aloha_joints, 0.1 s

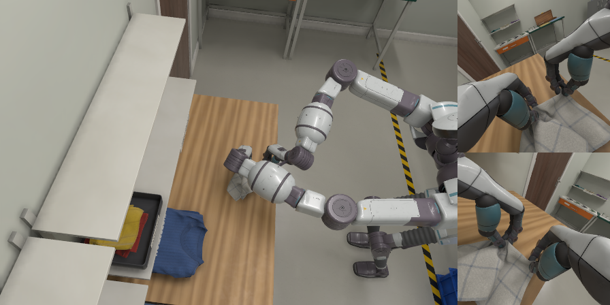R joints 136 22 -111 98 65 -97 145, 813 -60 830, 19 3 -98, 41 -91 5, 0, tips 22 55 151, 30 72 154, 6 68 152. L joints 119 11 -81 40 119 -79 -62, 915 -38 832, -18 -4 -98, 0 100 -4, 0, tips 22 -52 151, 31 -71 154, 6 -71 153. Torso joints 294. Base. Camera 999 883 2194, 1 -59 -81, -99 -10 7
[2.069, 0.191, -1.408, 0.701, 2.075, -1.385, -1.078, 0.00, 0.022, -0.052, 0.151, 0.031, -0.071, 0.154, 0.006, -0.071, 0.153, 2.377, 0.386, -1.945, 1.711, 1.138, -1.697, 2.534, 0.00, 0.022, 0.055, 0.151, 0.030, 0.072, 0.154, 0.006, 0.068, 0.152, 0.294, 0.000, 0.000, 0.000]

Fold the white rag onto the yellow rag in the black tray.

[2.062, 0.176, -1.406, 0.683, 2.069, -1.378, -1.086, 0.00, 0.024, -0.069, 0.144, 0.030, -0.057, 0.149, 0.006, -0.067, 0.151, 2.367, 0.395, -1.950, 1.715, 1.124, -1.689, 2.537, 0.00, 0.024, 0.070, 0.144, 0.029, 0.056, 0.148, 0.006, 0.065, 0.151, 0.294, 0.000, 0.000, 0.000]
